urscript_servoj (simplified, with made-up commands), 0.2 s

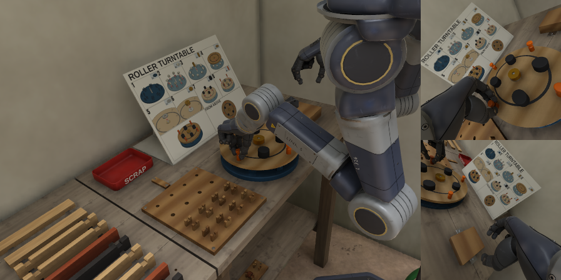R joints 35 17 -3 111 35 -106 -47, 419 -291 933, 0 0 -100, 84 54 0, 42, tips 15 18 124, 24 75 125, 6 75 125, -10 40 66, -22 39 60. L joints 32 -11 -39 122 3 -73 -20, 398 116 878, 8 2 -100, -92 38 -7, 8, tips 15 -34 125, 24 -57 126, 6 -58 126, -10 -42 59, -21 -41 54. Torso joints 614. Base. Camera -106 714 1413, 61 -59 -53, -74 -67 -9
right: servoj([0.6059, 0.2953, -0.0583, 1.9322, 0.6168, -1.8430, -0.8263])
right: rq_move(144)
right: set_thumb([0.015, 0.018, 0.124])
right: set_index([0.024, 0.075, 0.125])
right: set_middle([0.006, 0.075, 0.125])
right: set_ring([-0.010, 0.040, 0.066])
right: set_little([-0.022, 0.039, 0.060])
left: servoj([0.5581, -0.1934, -0.6732, 2.1208, 0.0572, -1.2710, -0.3463])
left: rq_move(234)
left: set_thumb([0.015, -0.034, 0.125])
left: set_index([0.024, -0.057, 0.126])
left: set_middle([0.006, -0.058, 0.126])
left: set_ring([-0.010, -0.042, 0.059])
left: set_little([-0.021, -0.041, 0.054])
set_torso([0.614])
set_base([0.000, 0.000, 0.0000])

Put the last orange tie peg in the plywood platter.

right: rq_move(143)
right: set_thumb([0.014, 0.018, 0.124])
right: set_little([-0.021, 0.039, 0.060])
left: rq_move(207)
left: set_thumb([0.015, -0.029, 0.125])
left: set_index([0.024, -0.064, 0.126])
left: set_middle([0.006, -0.065, 0.126])
left: set_ring([-0.010, -0.041, 0.060])
left: set_little([-0.021, -0.040, 0.055])
set_base([0.000, 0.000, -0.0001])
